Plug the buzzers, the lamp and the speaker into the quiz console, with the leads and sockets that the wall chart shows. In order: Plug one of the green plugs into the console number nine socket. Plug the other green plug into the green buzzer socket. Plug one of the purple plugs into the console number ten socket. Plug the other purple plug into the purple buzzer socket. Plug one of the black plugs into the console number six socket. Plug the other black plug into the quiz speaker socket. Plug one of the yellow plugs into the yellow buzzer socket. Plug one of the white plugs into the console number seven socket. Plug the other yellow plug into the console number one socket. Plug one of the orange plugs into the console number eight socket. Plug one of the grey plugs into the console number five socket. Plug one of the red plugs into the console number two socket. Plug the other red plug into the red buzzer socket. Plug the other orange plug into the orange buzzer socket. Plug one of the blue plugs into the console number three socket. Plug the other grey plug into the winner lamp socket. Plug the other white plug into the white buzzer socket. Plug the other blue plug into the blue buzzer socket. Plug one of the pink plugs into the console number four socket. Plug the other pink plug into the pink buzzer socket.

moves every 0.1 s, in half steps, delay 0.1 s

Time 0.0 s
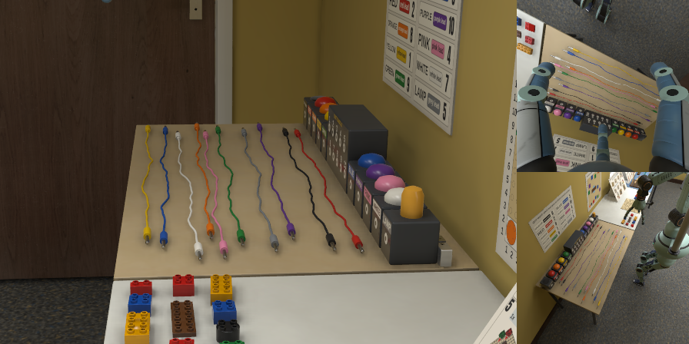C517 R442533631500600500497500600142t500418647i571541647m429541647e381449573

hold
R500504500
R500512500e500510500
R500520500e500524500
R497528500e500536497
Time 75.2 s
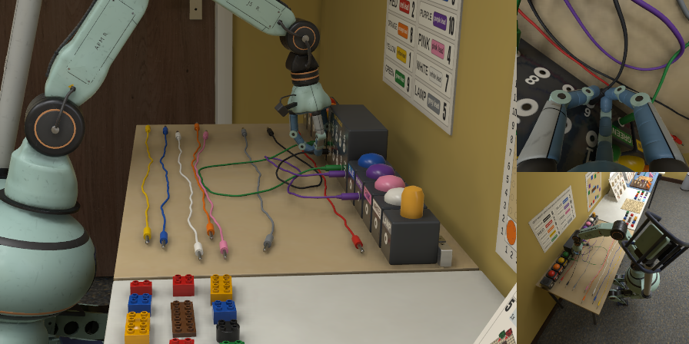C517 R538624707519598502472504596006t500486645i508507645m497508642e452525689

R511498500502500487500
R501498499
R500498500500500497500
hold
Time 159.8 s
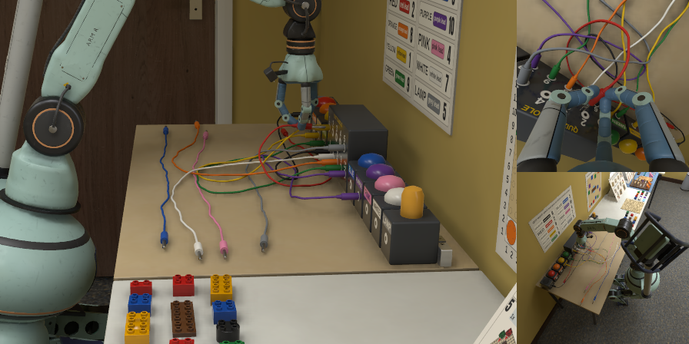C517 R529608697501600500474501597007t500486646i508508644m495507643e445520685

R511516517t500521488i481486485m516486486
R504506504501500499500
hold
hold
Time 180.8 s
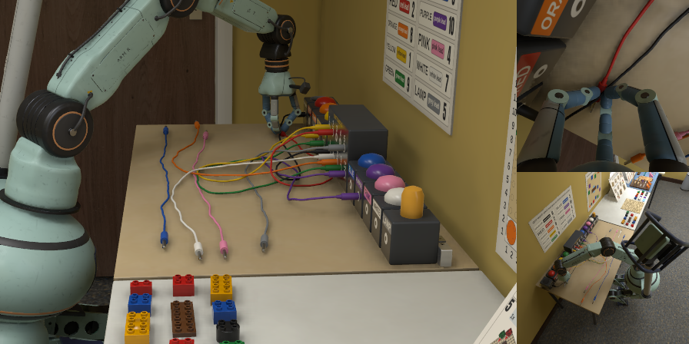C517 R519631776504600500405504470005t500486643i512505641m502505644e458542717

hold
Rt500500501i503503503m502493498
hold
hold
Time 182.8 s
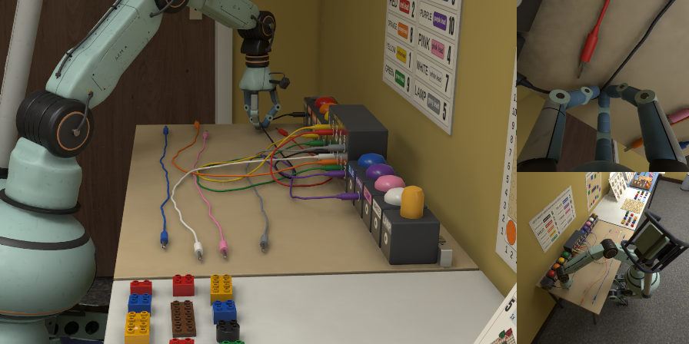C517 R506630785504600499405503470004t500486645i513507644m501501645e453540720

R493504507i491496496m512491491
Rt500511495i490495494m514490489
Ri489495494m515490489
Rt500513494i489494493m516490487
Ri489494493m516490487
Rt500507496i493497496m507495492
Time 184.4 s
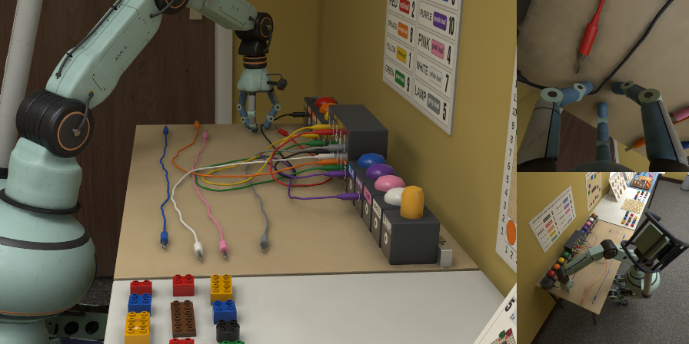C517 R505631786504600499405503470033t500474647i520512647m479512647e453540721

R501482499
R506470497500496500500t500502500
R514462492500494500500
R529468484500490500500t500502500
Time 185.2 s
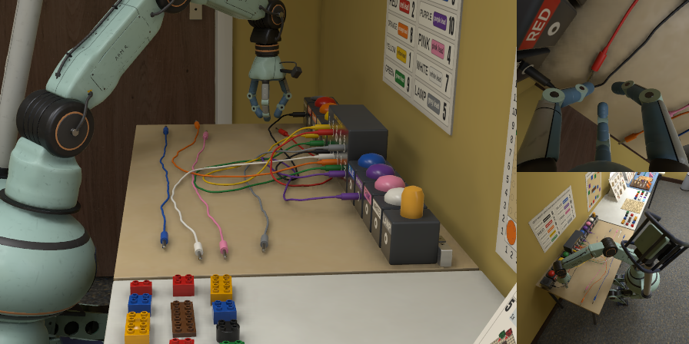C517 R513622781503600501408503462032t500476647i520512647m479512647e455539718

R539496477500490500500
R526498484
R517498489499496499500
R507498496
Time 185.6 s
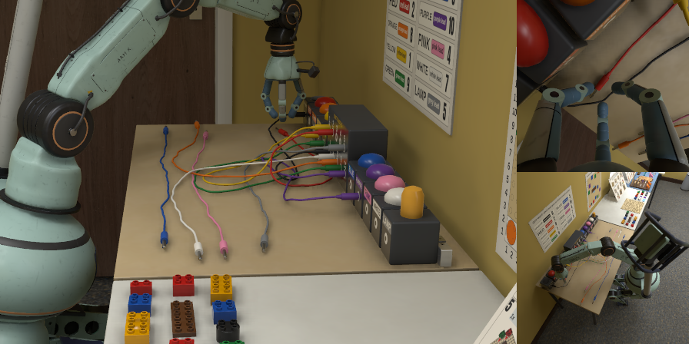C517 R522621776503600501411503455032t500476647i520512647m479512647e458541717

hold
hold
R497510500
R494522500
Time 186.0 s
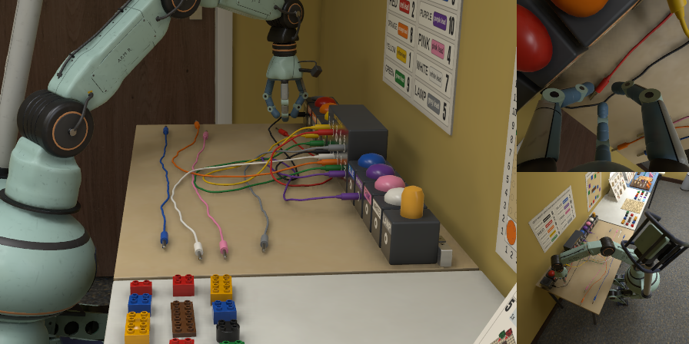C517 R523621776503600500411503454032t500476647i520512647m479512647e459542717

R493534498
R493538498
R496536498
R497530500501500499500
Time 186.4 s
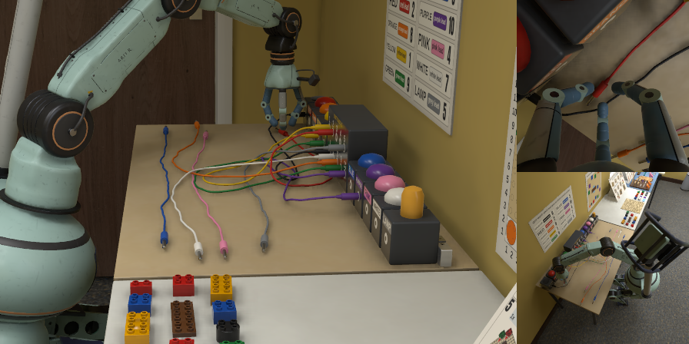C517 R521627775503600500411503454032t500476647i520512647m479512647e459542717

R499522499
R500514500
hold
Rm500500501
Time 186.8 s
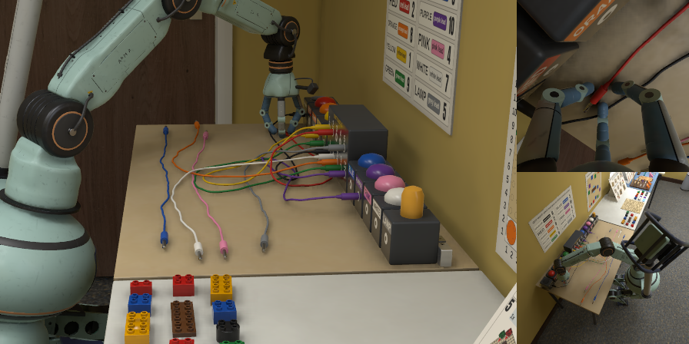C517 R521631776504600501411504454031t500476647i520512646m479512646e459543717

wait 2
Rt500505500i496498500m504498501
hold
Rt500505500i496498500
Rt500505500i496498500m504498500
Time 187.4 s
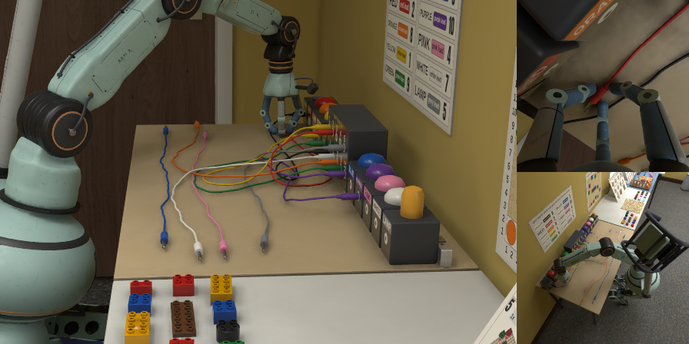C517 R521631776504600501411504454025t500481647i518510646m482510646e459543717

Rt500505500i496498500m504498500
Rt500505500i496498500m504498500
Rt500501499i500499500m499500500
Rt500512494i487491493m513492493
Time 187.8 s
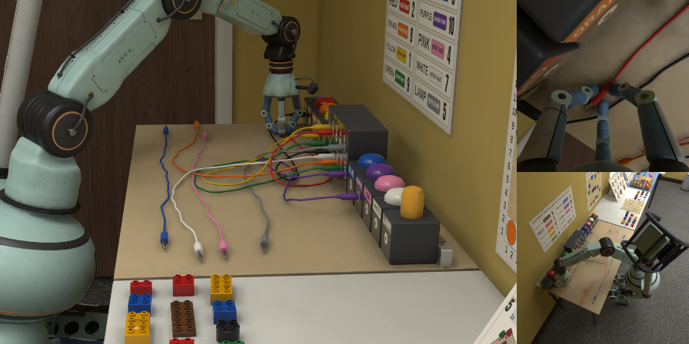C517 R521631775504600501411504454018t500484647i515509647m485509646e459543717

Rt500523486i474484481m526485481
Rt500530479i466479470m534480471
Rt500530480i469479472m526482478
Ri473479475m519481481
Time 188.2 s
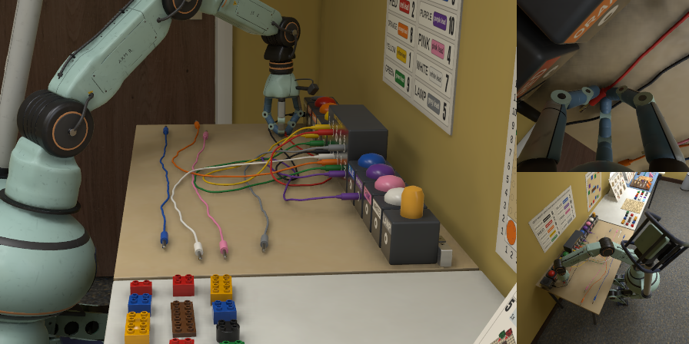C517 R521632776504600501411504454008t500486645i509509644m496508642e459543717

Rt500528481i474478475m518480482
hold
hold
R492490500i474477475m517479482
R486476500499502501500
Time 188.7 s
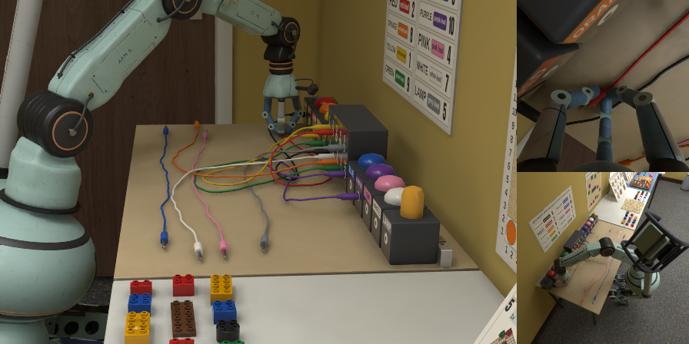C517 R521632775504600501411504454007t500486645i509509643m496508642e459543717

R486470500501512501500i477478478m514480485
R490476501501524501500t501524485i484481485m507483491
R493482501500532503500t501523486i485481486m505483492
R493484501500538503500t501524485
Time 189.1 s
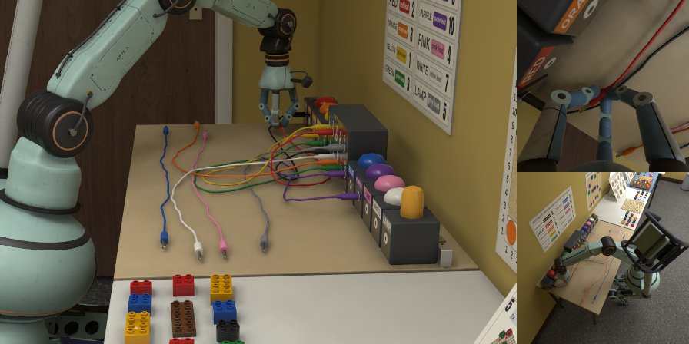C517 R518626776503600501406503465008t500486645i509509644m496508642e457540716

R493484501501538501500t501525485i485481486m505483492
R491484503500538500500
R491484503500538500500t501525484m504483493
R493482501501540501500t501526483i486481486
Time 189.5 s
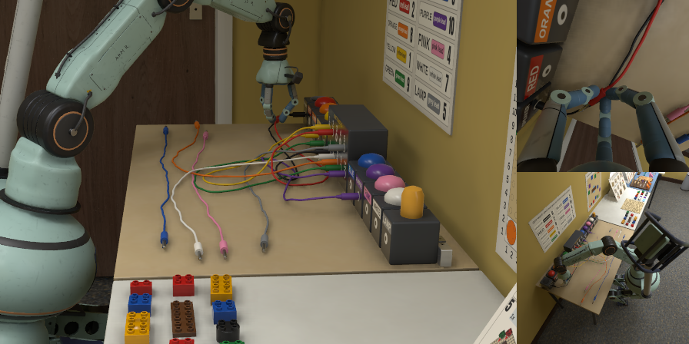C517 R516623776503600501400503493008t500486646i509508644m495507642e456539716

R493482501501540501500t501526483i486480486m503483493
R493484501500538503500t500522488i480485485m515487487
R494486503500538503500
R494486503501538501500
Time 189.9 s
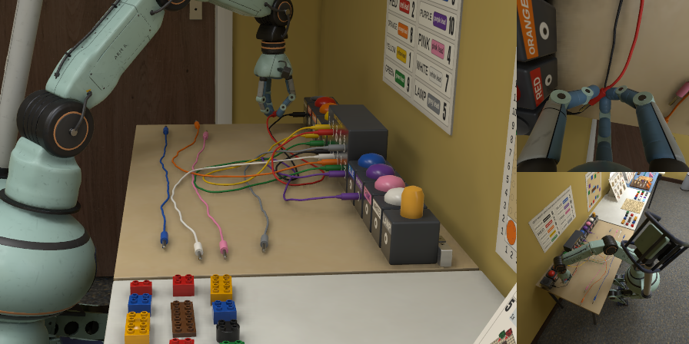C517 R515619776501600501403501522008t500486646i509509644m495507642e455538715

R493482504500540500500
R494484506499538501500
R501490507500538503500
R507498507501538501500
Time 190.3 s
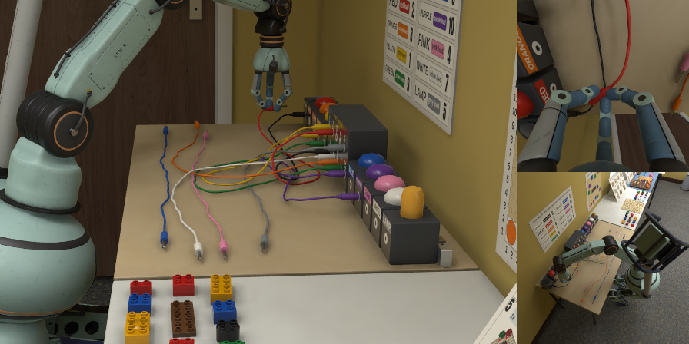C517 R514616777501600500412501547008t500486646i508509644m496508642e454537715

R511504506500538500500
R513510505499538501500
R514512506499538501500
R513514505500538500500
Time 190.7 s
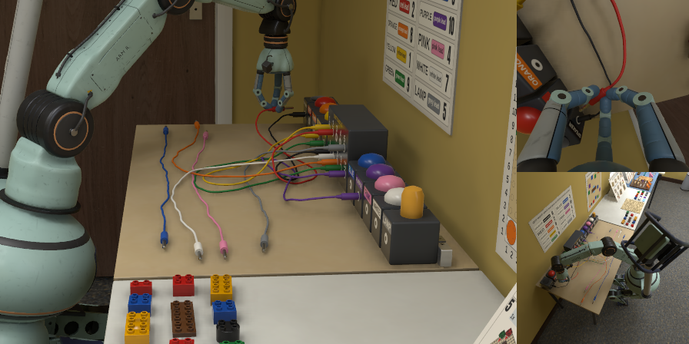C517 R516617778500600500431500573008t500486646i508509644m496507642e456540717

R513514502500540500500
R513512502500538500500
R514514503500534500500
R513514502500526500500
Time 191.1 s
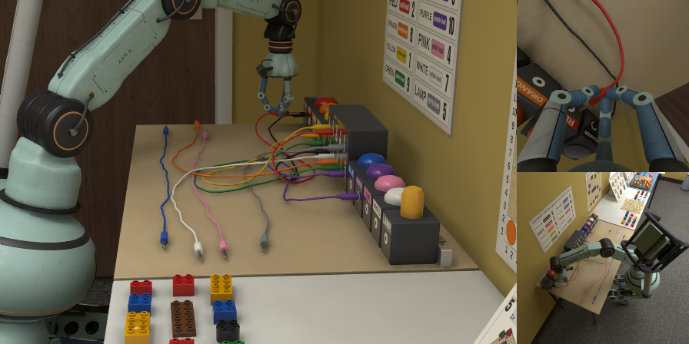C517 R519620779499600500455500589008t500486646i508509644m496507642e459543719

R513516502500516500500
R516518502
R510512502
hold
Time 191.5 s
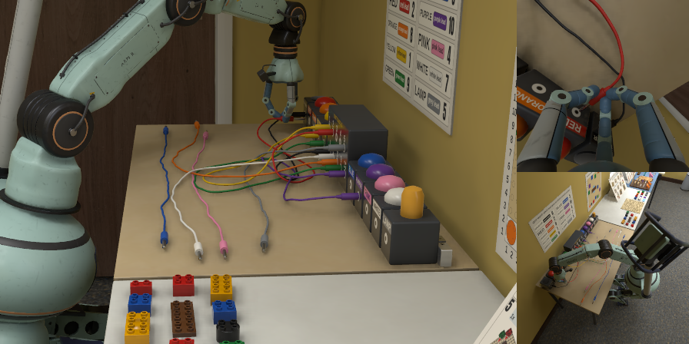C517 R522624780499600500464500593008t500486646i508509644m496507642e461546720

R500500500
hold
hold
R506504500501502499500
R511506500502502496500
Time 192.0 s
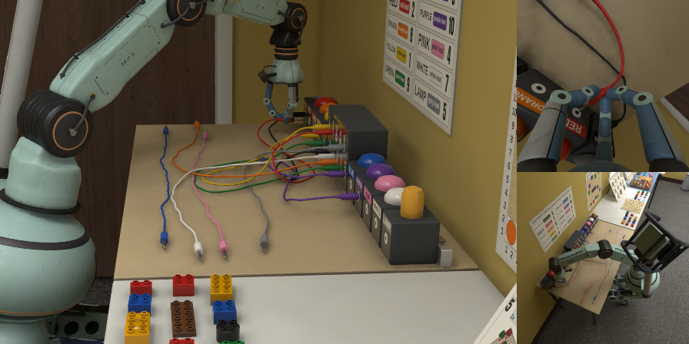C517 R522624780499600500464500593008t500486646i508509644m496507642e461547720

R516504502
R516502502
hold
R503500500
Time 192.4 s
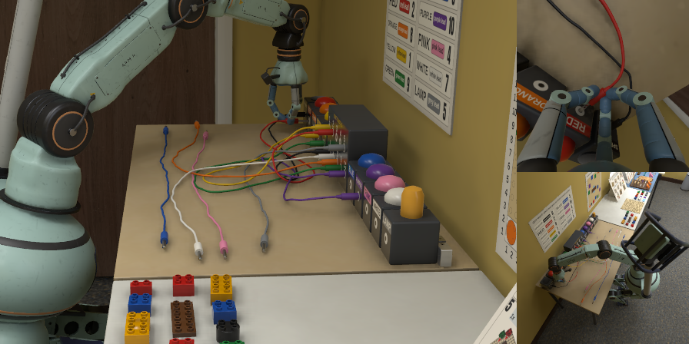C517 R525625780501600500465500594008t500486646i508509644m496507642e462548721

hold
hold
R508500500
R516500502
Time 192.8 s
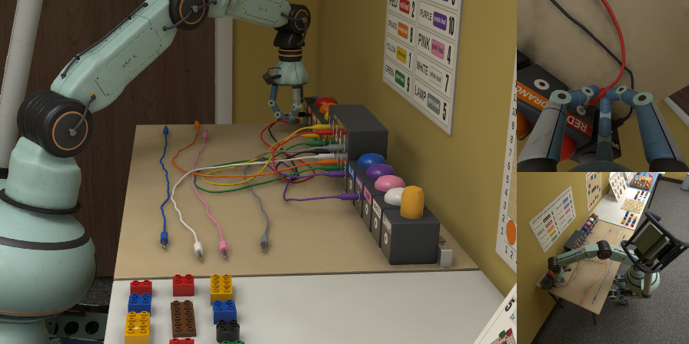C517 R525625780501600500465500594008t500486646i508509644m496507642e463549721

R520500500
R520500500500500497500t500523486i478483482m515486486
R520500500500500489500t500526483i475481478m518484483
R516500502500500480500t500528481i472480475m521482480
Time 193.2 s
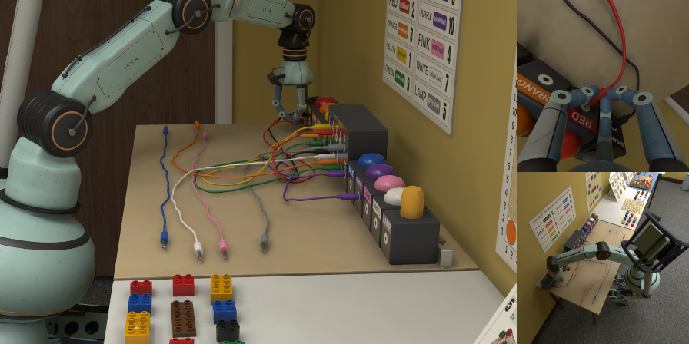C517 R529625780501600500465500594008t500486646i509509644m496508642e464552722

R518498502503500475500t500529480i471479472m521481478
R521498502503500472500
R520498500502500473500
R516498502503500477500
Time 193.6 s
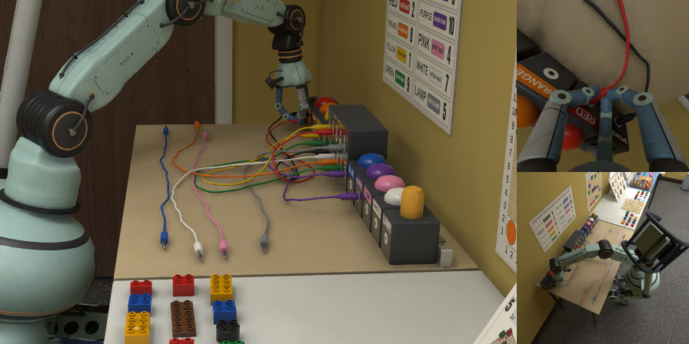C517 R531625780517599501465505594008t500486645i509509644m497508642e460546720

R507498502i472479474
R500498500
R500498500500500497500t500529481m521481477
R500498500
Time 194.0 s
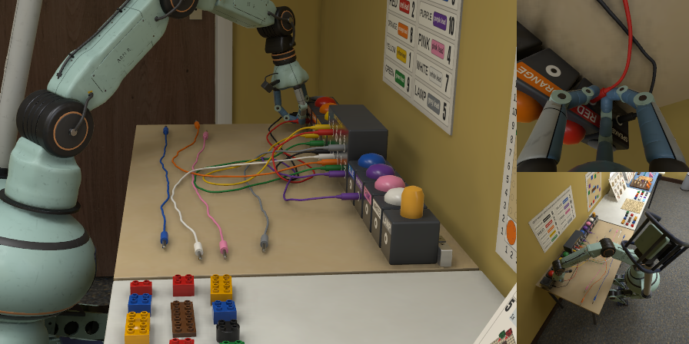C517 R532625780526597502466507594008t500486645i509509643m498508642e458542718

hold
hold
R500498500500500497500t500516492i484489490m512489490
R499498501500500494500t500501500i499500500m501500500
R496498501502500493500t500498500i502501500m498501500
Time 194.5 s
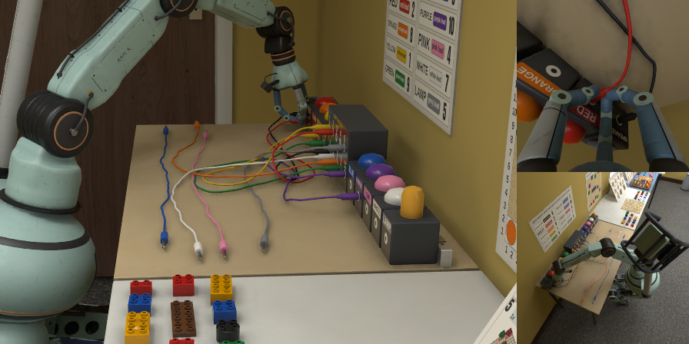C517 R531625780527596502466507594008t500486646i508509643m497508642e457541718

R494500503502500490500t500496499i503502500m496502500
R494502503502500490500t500494499i506502500m491504501
R491500503500498492500t500493500i507501502m489503503
R487488501i507501502m488502503
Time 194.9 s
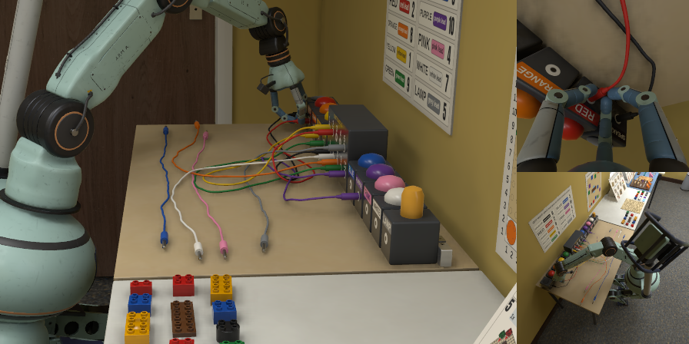C517 R531625781532595503466508594014t500482646i511511644m495509642e455539717

R482474501499498499500t500498501i506500502m491501503
R473470501496488501500
R466472502490478504500m497500501
R460478505489472505500m498500501
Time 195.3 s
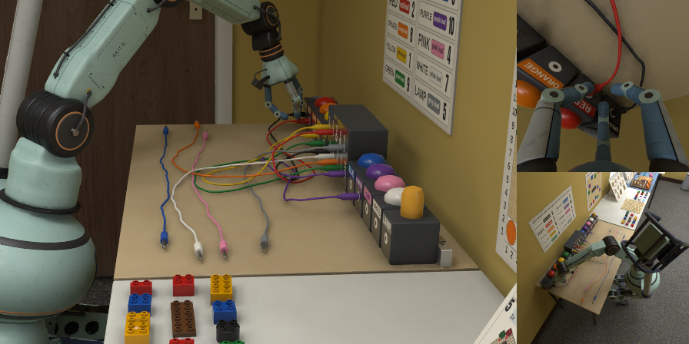C517 R527620781534594503463510592029t500476647i519511646m482512646e452535716

R452484507489468508500
R447490509489466508500
R447498509489466508500
R449502510489466508500
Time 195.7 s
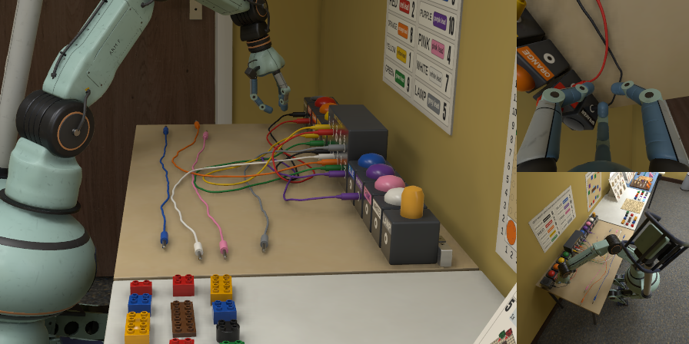C517 R516617782529596503442516580030t500477647i520511646m480512647e448532714

R449504510489466508500
R447506512489466508500
R449506510491466508500
R449506510491466508500
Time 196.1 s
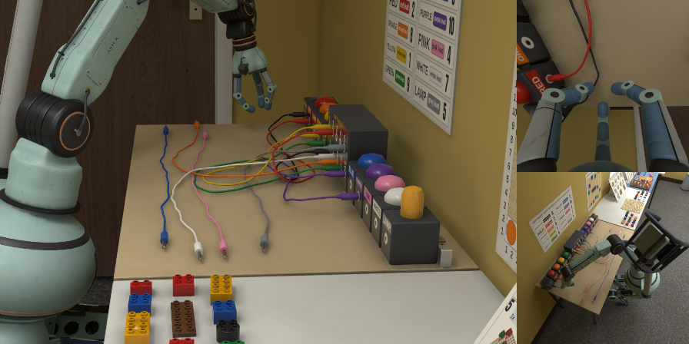C517 R505618784524597501423518561030t500477647i520511646m480512647e445530715

R449504510491466508500
R447506512491466508500
R449506510494466508500
R449506510494464508500
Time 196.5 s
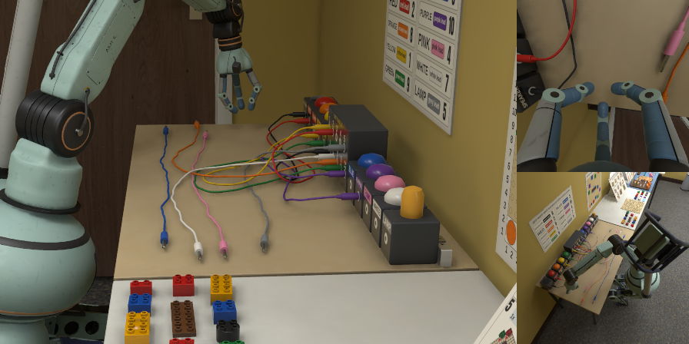C517 R495619786519598501410517541030t500477647i520511646m480512647e442529715

R449506510494464508500
R449506510494466508500
R449504510494466508500
R449504510496466510500
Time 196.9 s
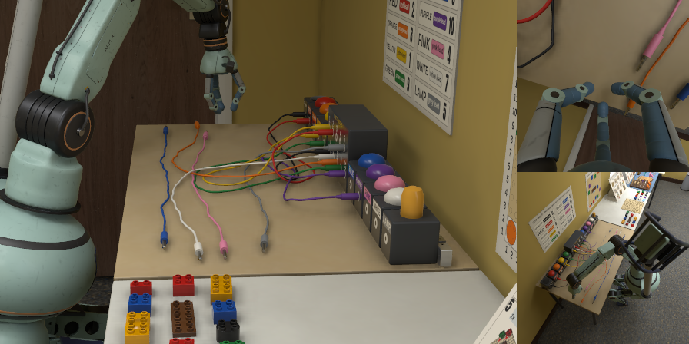C517 R482620789512599500401512511030t500477647i520511646m480512647e440528715

R450506509496466510500
R457506508497470508500
R463504508498474507500
R473502506498482504500
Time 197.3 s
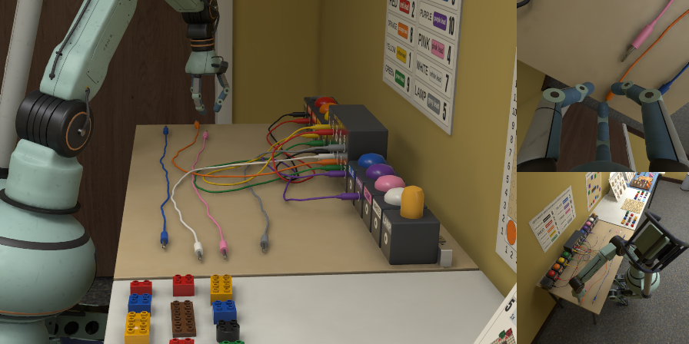C517 R471621791506600499401506486030t500477647i520511646m480512647e438528716

R483502502498488504500
hold
R499500501
hold
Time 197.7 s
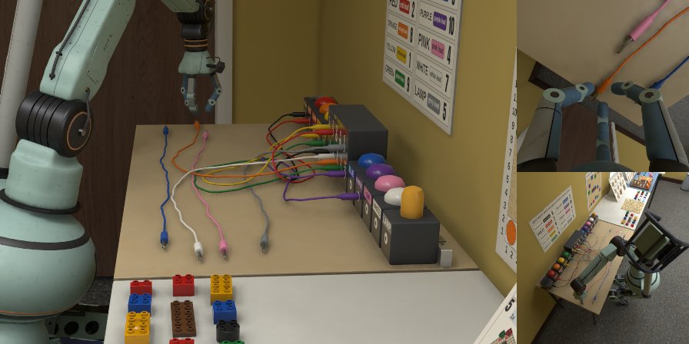C517 R467622792503600499403503476030t500477647i520511646m480512647e437528717

hold
R494510497
R490520496501500499500
R490530496
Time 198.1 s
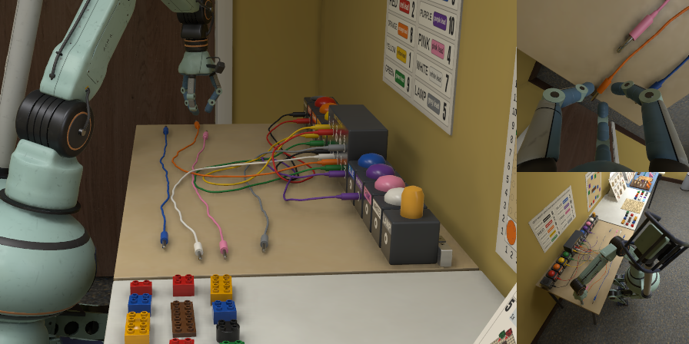C517 R467622791503600499403503476030t500477647i520511646m480512647e437528717

R490534496
R494534497
R497530500
R500522500
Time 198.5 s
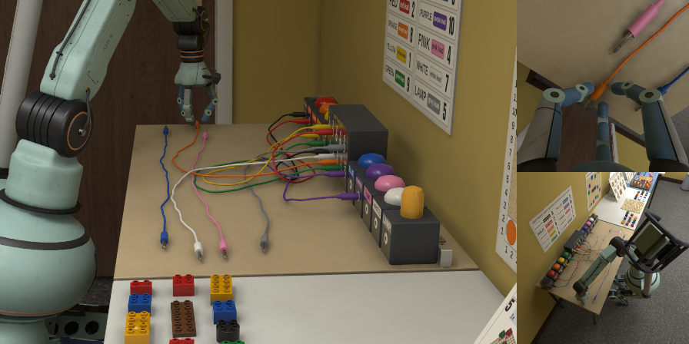C517 R465629791504600499403504476030t500477647i520511646m480512647e437528718

R500512500
R501508499
R501508499
Ri501500501
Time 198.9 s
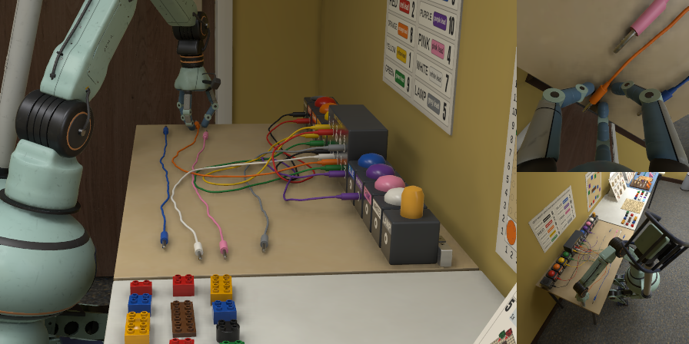C517 R465632791504600500403503476030t500477647i520512646m481512646e438529718

Rm498500501
Rt500506500i497498501m502498501
hold
Rt500506500i497498501m503498501
Rt500506500i496497500m504498501
Rt500506500i496497500m504498500
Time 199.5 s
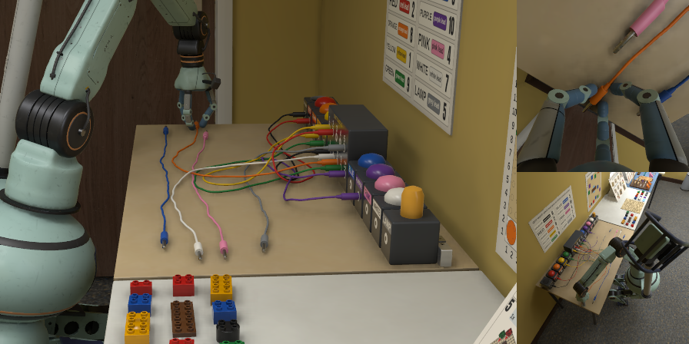C517 R465631791503600500403503476023t500482647i517510647m482510646e438529718

Rt500506500i495497500m504498500
Rt500506497i493496497m506496497
Rt500517490i480487487m520488488
Rt500527481i468481474m531481475
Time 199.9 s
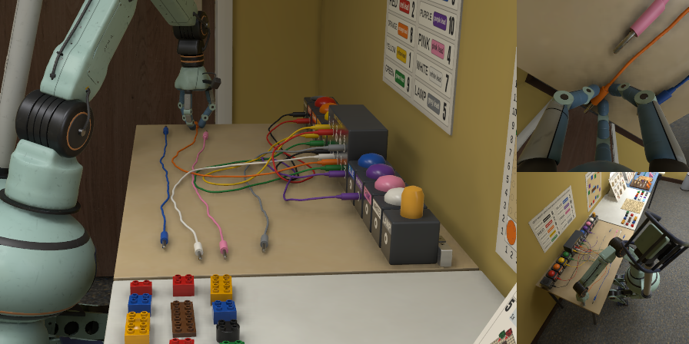C517 R465631791504600500403503476018t500486648i515510647m485510647e438529718

Rt500530479i467479471m532479473
Rt500530479i469478472m523480479
Rt500529480i471479473m523480477
hold
